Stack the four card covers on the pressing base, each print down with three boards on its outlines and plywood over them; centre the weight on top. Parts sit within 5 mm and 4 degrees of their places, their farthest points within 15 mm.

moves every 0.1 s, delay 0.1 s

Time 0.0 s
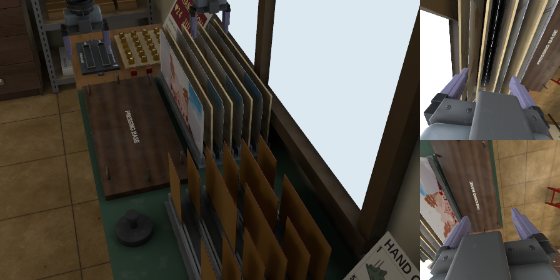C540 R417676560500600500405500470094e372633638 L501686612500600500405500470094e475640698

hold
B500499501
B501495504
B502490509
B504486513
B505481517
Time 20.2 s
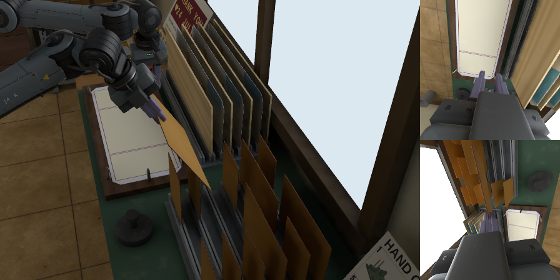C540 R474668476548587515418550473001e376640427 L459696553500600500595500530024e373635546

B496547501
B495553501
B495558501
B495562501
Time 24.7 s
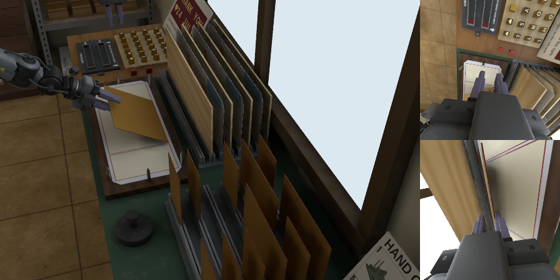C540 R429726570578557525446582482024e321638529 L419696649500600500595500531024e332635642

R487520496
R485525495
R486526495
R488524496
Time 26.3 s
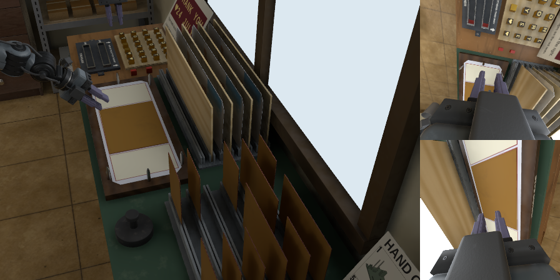C540 R421722569563575520429567477024e312636528 L419697649500600500595500531024e332635642

R518479509494500518500
R518479510494500518500
R519478510495500518500
R518478510495500518500
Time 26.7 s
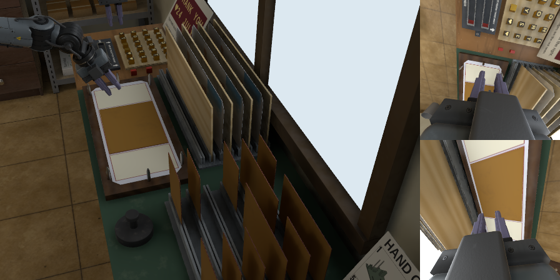C540 R429713573541590513414543472024e323638534 L419696649500600500595500531024e332635642

R518478510494500518500
R517478510494500518500
R517478508494500517500
R515480507495500515500
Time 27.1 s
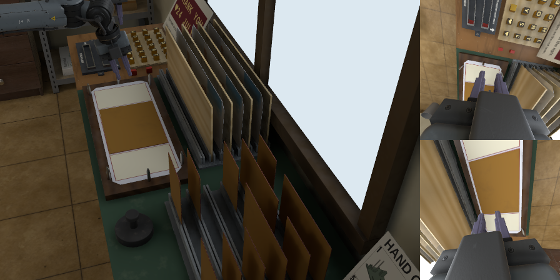C540 R437703578516599505406517470024e346640537 L419696649500600500595500531024e332635642

R511485506496500512500
R507490504498500508500
R503496501499500504500
R501499500
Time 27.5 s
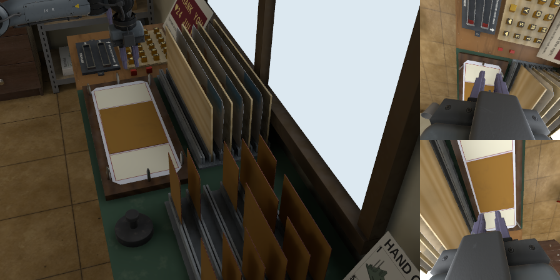C540 R442696580501600500405501469024e362636540 L419696649500600500595500531024e332635642

hold
hold
B500499500
B500496500
B500491500
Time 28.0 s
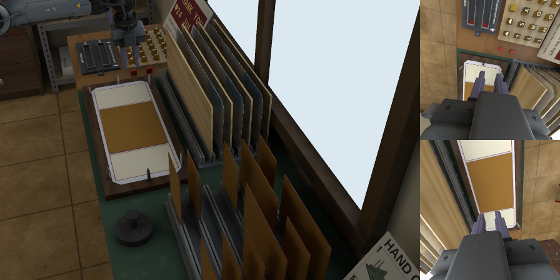C540 R442697580500600500405500469024e363636540 L419696649500600500595500531024e332635642

B501485500
B501479500
B501473500
B501467500
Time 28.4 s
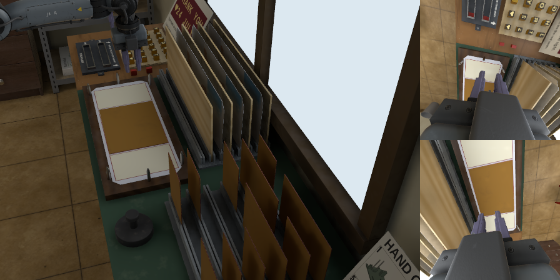C540 R444696573500600500405500469024e365636534 L422696642500600500595500531024e334635636

B501462500
B501457500
B501452500
B501447500
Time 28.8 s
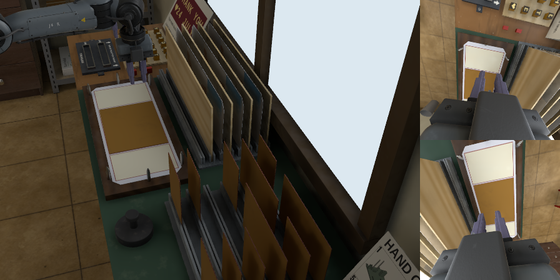C540 R450697556500600500405500469024e371636518 L428696625500600500595500531024e340635620

B501443499
B502440499
B502437500
B502434500
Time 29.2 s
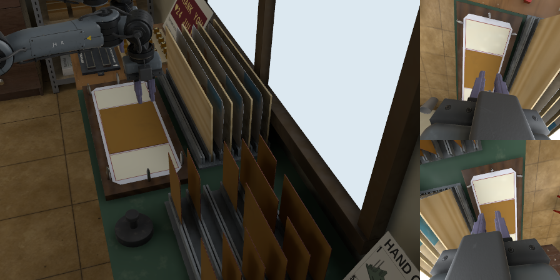C540 R459697532500600500405500469024e379636495 L437696601500600500595500531024e348635597

B502432500
B502431500
B502430500
B502429500
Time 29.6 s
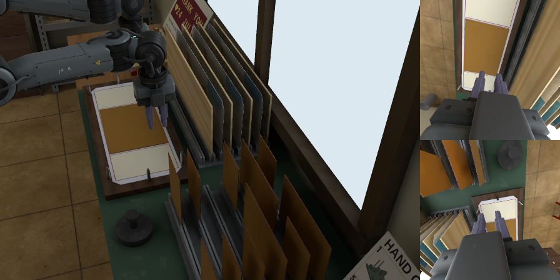C540 R469697503500600500405500469024e389636466 L447696572500600500595500531024e359635568

B502428500
R500500500 B502429500
B502430499
B501432499
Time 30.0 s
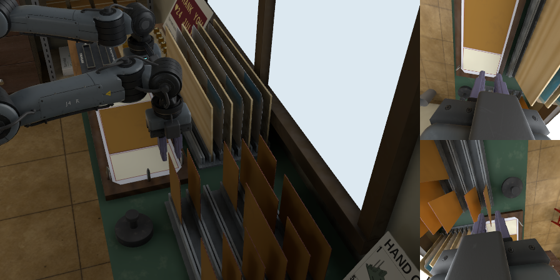C540 R480697472500600500405500469024e400636436 L458696542500600500595500531024e369635538

B501434500
B502437500
B502440500
B502443500
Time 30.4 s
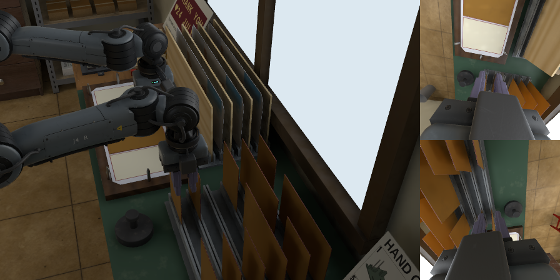C540 R489697445500600500405500470024e410636408 L468696514500600500595500531024e379635510

B501447500
B501452500
B501457500
B501461500
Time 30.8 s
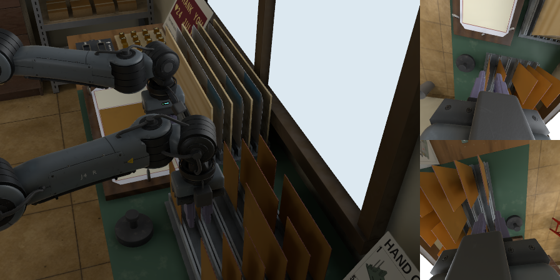C540 R497697423500600500405500470024e418636385 L475697492500600500595500531024e387635487

B501466500
B501472500
B501479500
B500485500
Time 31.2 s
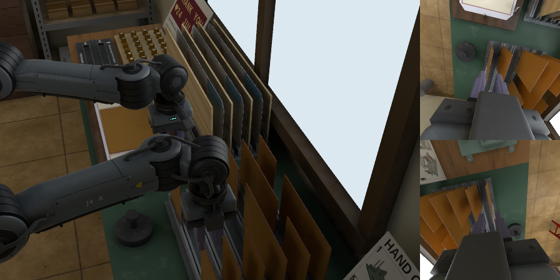C540 R502697409500600500405500470024e423636371 L480696479500600500595500531024e392635473

B500490500
hold
hold
hold
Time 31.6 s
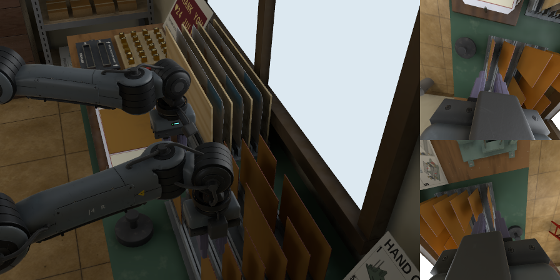C540 R503697406500600500405500470024e424636366 L481696475500600500595500531024e394635468

hold
hold
hold
hold
R499505502 L499506502
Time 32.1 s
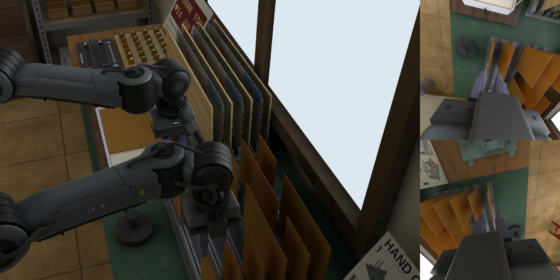C540 R503697406500600500405500470024e424636366 L481696476500600500595500531024e394635469

R499512504 L499512503
R498520505 L498520505
R498525506 L497525506
R498525505 L497525504
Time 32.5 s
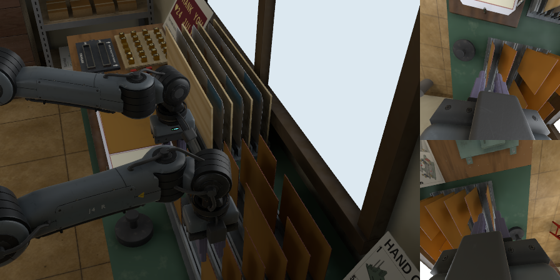C540 R502703408500600500405500470024e424636369 L480703477500600500595500531024e394635467

R499522503 L499522502500501500500
R500518501 L501518501
R500513501 L501513501
R499507500 L500507501
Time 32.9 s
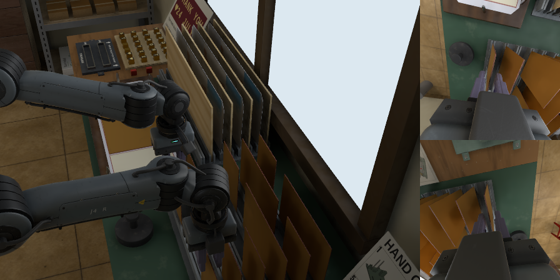C540 R502712409500600500405500470024e424635373 L480712478500600500595500530024e396634464

hold
hold
R500500500500500500476 L500500500500500500476
hold
hold
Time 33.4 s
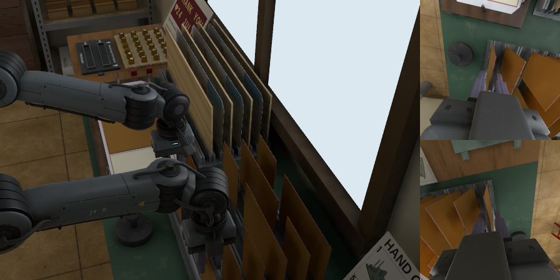C540 R502714409500600500405500470024e424635374 L480714478500600500595500530024e396634464

hold
hold
hold
R500499500 L500499500
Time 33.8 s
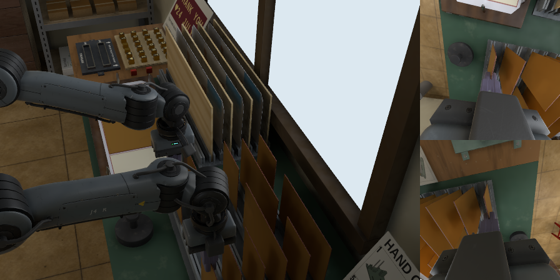C540 R502713409500600500405500470001e424635374 L480713478500600500595500530001e396634464

R500493500 L500493500
R500485500 L500485500
R501477500 L500476500
R500472500 L500472500
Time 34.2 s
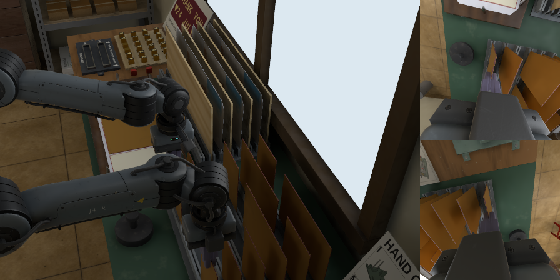C540 R502709409500600500405500470001e424635373 L480709478500600500595500530001e395634464

R497478498501500497500 L496479501501500497500
R492489494502500494500 L489489501502500494500
R483497490503500490500 L479497501503500490500
R480499487504500486500 L475499502504500486500
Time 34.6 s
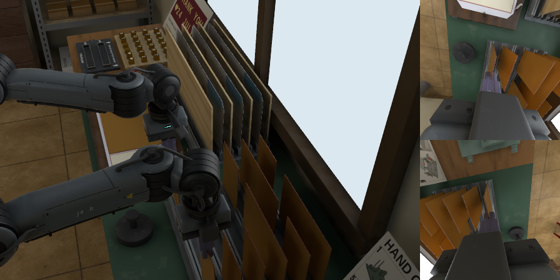C540 R500701408507600502405507470001e420637367 L477701479507600502595493530001e389637467

R476499486505500485500 L472499502505500484500
R476498485505500484500 L471498503506499484500
R477498485505500483500e438497488 L471498503505500484500e441497474
R476498485505500483500e437491491 L470498503505500483500
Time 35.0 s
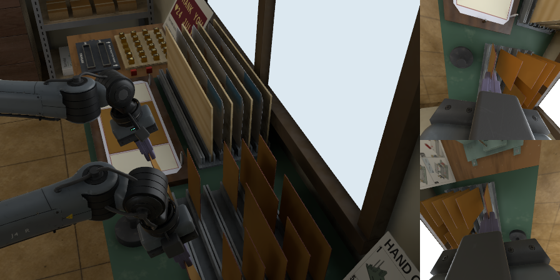C540 R489700401530595510410532471001e396640359 L464700480530595510590468529001e365640459

R477497485505500484500e442487492 L471497503506500484500
R480497487505500486500 L475497503505500486500
R486498490503500489500 L482498503503500489500
R490498494502500493500 L488498501502500493500
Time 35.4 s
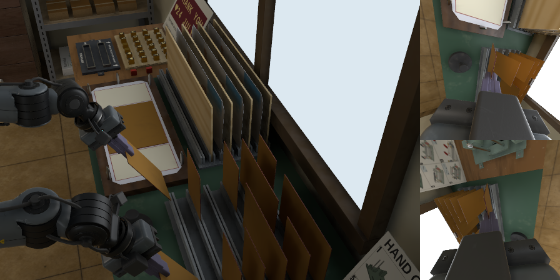C540 R480699395551585516419553474001e371635355 L452699481551585516581447526001e342635448

hold
R500500499500500499500 L499500500500500499500
R501500501
hold
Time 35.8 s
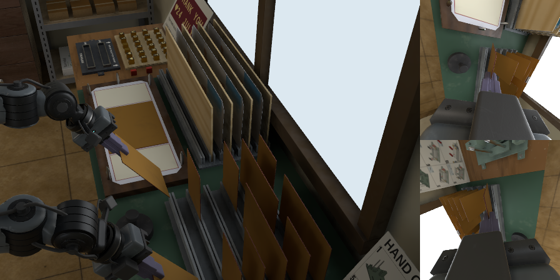C540 R478698394555582517422557475001e366633353 L450698481555582517578443525001e336633446

hold
R500500500 Le498502508
Le496503515
hold
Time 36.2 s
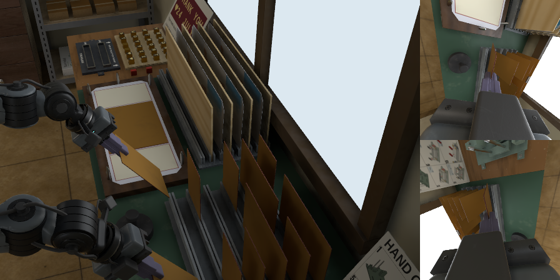C540 R478699394554582517422557475001e366633353 L450699481555582517578443525001e336633447

hold
hold
hold
hold
B500503500
